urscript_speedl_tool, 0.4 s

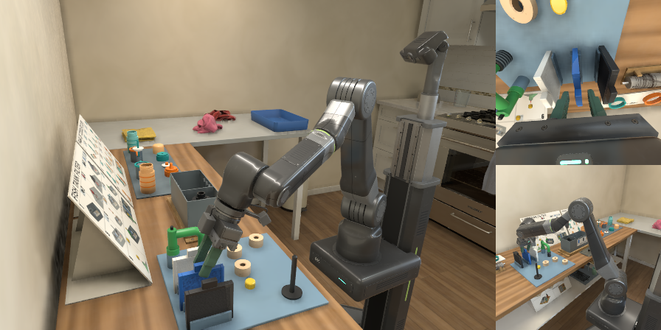R -87 463 639, -40 90 -17, 39 0 -92, 35. Base. Camera 573, 1 34 94, 100 -3 0

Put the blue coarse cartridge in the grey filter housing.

speedl(in_tool([0.000, 0.000, 0.000, 0.00, 0.00, 0.00]), a=5)
rq_move(248)
set_base([0.000, 0.000, 0.000])
